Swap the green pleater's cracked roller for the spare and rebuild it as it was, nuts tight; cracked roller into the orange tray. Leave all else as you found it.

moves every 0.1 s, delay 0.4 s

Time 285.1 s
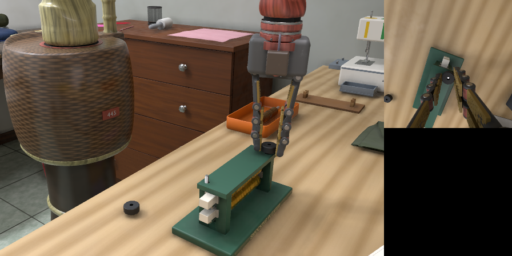C521 R535565399500600500595500468025e472443466

R501499501499557500500
R501499501499557500500
R500499501499557500500
R500499501499554500510
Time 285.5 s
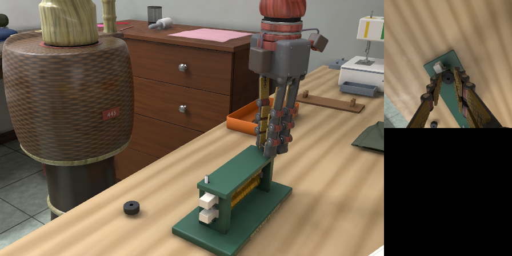C521 R535565399500600500540500408025e472444466

R500499501499537500500
R500499501500514500500
R500499501500484500500
R500499501500460499500
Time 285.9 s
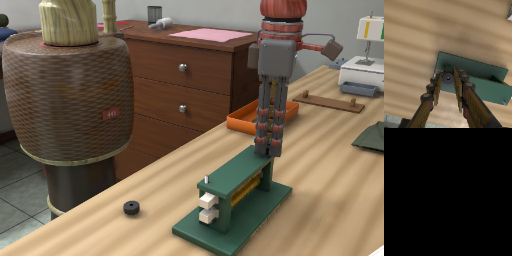C521 R535565400500600500460500408025e472444466

R500498501500450499500
R498498501500448499500
R498498501500448500500
R498498500500448500500
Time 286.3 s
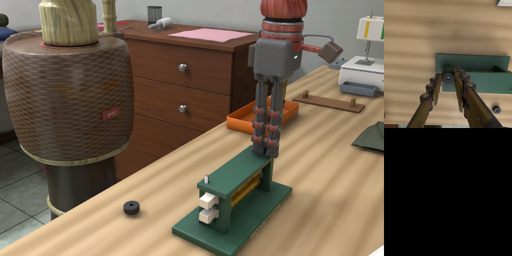C521 R535565400500600500457500410030e472444466

R499498500500448500500
R499499500500448499500
R499499501501448499500
R499498501501448500500
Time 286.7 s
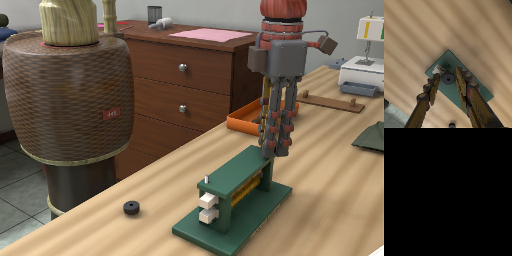C521 R535565400500600500531500405035e472443466

R499498500500448500500
R499498500500448500500
R498498501500448500500
R499498501500448499486
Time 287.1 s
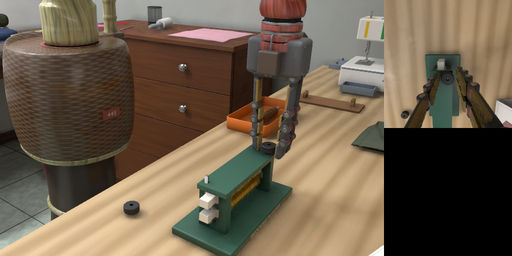C521 R535565400500600500589500454035e471443466

R499499501500448499500
R499498500500451500500
R499498500500469500500
R499498501500489500500
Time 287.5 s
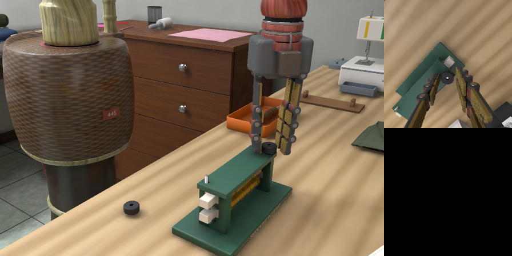C521 R535565399500600500596500528035e472443466

R499499501
hold
hold
R500498502500500500492
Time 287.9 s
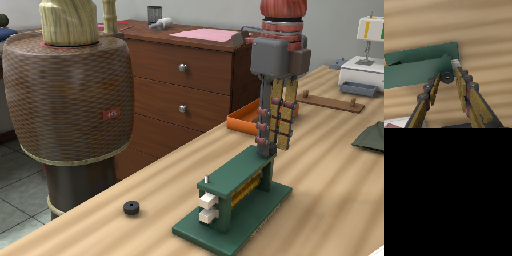C521 R535565399500600500566500575032e471443466

hold
hold
R500498502500520500490
R500498502500539500500
